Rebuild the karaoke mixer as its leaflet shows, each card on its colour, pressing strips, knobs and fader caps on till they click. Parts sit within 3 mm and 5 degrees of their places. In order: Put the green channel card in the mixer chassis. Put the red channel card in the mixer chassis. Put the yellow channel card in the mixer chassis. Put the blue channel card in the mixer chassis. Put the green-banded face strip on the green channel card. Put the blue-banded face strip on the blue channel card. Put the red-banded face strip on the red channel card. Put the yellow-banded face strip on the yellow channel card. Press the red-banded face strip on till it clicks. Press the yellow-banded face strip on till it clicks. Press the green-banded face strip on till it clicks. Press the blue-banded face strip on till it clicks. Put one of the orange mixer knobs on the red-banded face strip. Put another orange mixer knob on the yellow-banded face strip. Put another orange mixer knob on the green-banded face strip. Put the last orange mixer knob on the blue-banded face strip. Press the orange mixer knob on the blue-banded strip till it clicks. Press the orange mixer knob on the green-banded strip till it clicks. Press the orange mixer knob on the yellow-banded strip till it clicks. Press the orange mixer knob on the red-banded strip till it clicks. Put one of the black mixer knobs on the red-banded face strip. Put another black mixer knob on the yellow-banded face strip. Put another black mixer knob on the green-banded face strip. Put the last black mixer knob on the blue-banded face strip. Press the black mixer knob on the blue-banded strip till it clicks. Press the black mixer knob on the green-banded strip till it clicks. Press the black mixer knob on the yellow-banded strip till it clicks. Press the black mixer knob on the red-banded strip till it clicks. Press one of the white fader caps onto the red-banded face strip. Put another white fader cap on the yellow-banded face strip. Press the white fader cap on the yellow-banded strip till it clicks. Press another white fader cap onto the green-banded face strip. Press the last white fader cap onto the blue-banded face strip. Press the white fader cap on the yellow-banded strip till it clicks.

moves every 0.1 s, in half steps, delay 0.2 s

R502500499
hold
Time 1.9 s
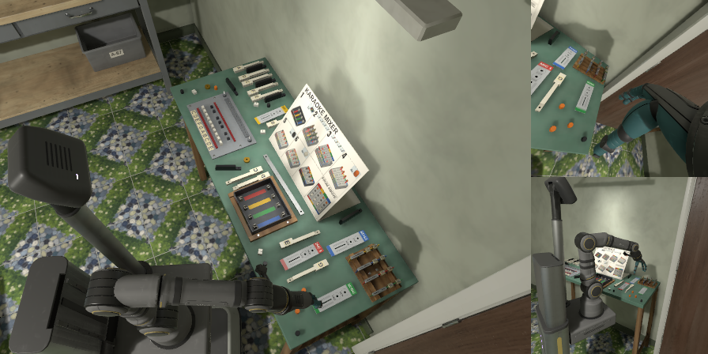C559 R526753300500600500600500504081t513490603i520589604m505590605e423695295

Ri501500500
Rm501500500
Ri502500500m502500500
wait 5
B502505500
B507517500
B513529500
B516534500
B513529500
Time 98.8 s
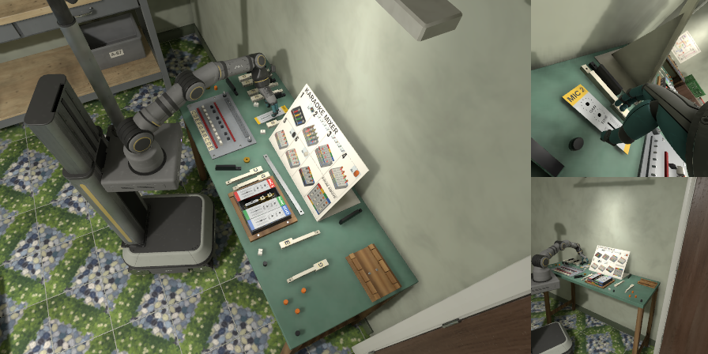C559 R512801515500600500548500412048t513509605i520570605m505569605e437737487

R515498460 B496515500
R513498461 B496515500
R512498459 B496514500
R511498462 B496513500
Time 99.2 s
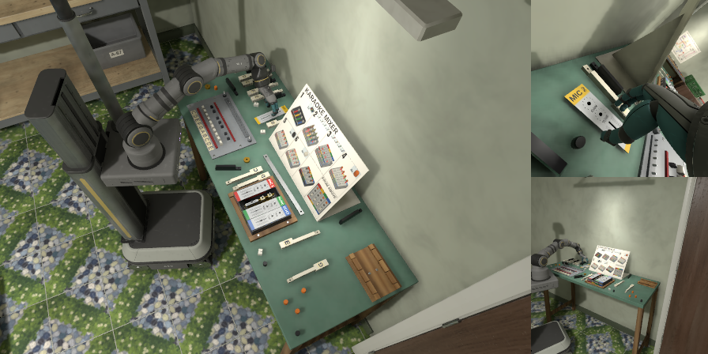C559 R512801515500600500548500412048t513509605i520570605m505569605e436734491

R509500466 B497511500
R510498470 B498509499
R508500479 B498507499
R505500485 B499505500
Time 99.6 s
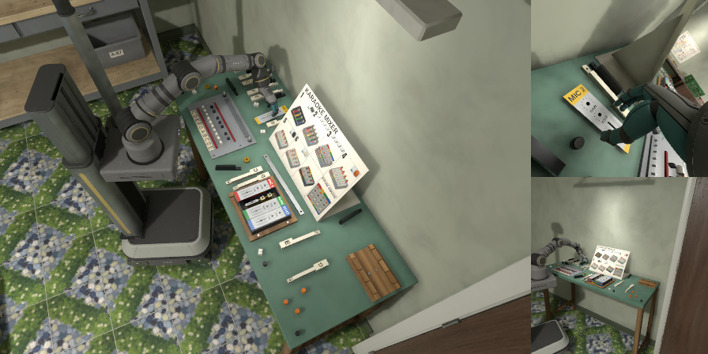C559 R512800514500600501548500412048t513509605i520570605m505569605e435731493

hold
hold
R501498494
R501498497
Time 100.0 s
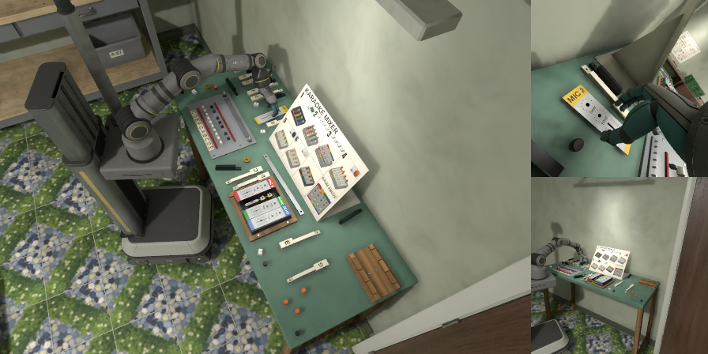C559 R512801514500600500548500412048t513509605i520570605m505569605e435731494

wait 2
R516502506
R530506514
R535518518
R532530517
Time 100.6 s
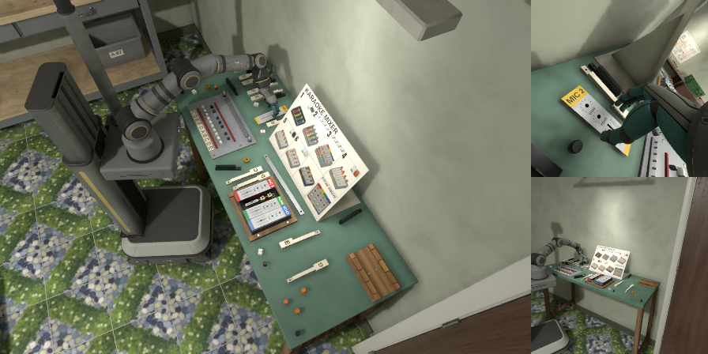C559 R514801515500600500548500412048t513509605i520570605m505569605e436734494

R522538512
R513540506
R506528501
R502516499
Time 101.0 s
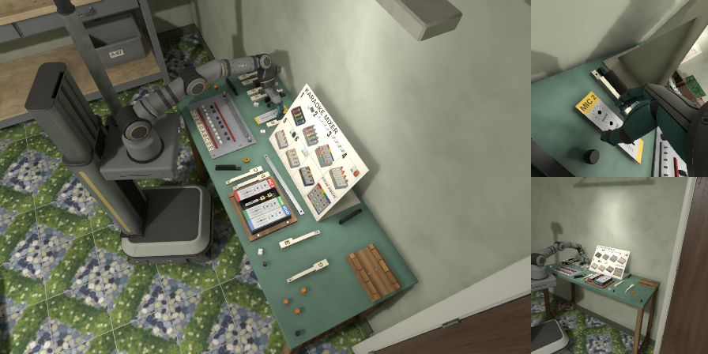C559 R518805517499600500548501412048t513509605i520570605m505569605e439745496

hold
hold
hold
hold
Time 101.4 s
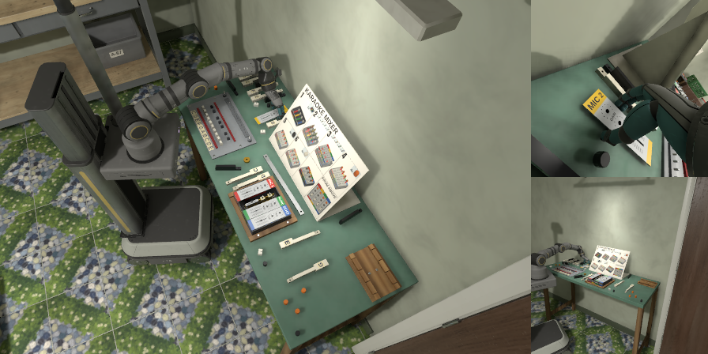C559 R519808517500600500548500412048t513509605i520570605m505569605e439746496

Rt500505500i500495500m500495500
hold
Rt500505500i500495500m500495500
Rt500504500i500495500m500495500
Rt500504500i500495500m500495500
